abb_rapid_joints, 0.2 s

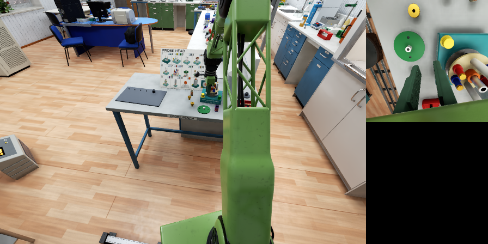R joints 13 38 99 0 43 -91, 847 -183 101, 0 0 -100, 98 -21 0, 25. Torso joints 633. Base. Camera 20 176 679, 71 -16 -69, -22 -97 0
MoveAbsJ [13.1,38.0,99.1,-0.1,42.9,-91.1], vmax, fine, tool0;
g_MoveTo 24.9;
Set_torso [632.7];
Set_base [0.0,0.0,0.0];

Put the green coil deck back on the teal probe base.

MoveAbsJ [12.3,38.6,103.9,-0.1,37.6,-82.8], vmax, fine, tool0;
Set_base [-0.1,-0.2,0.0];
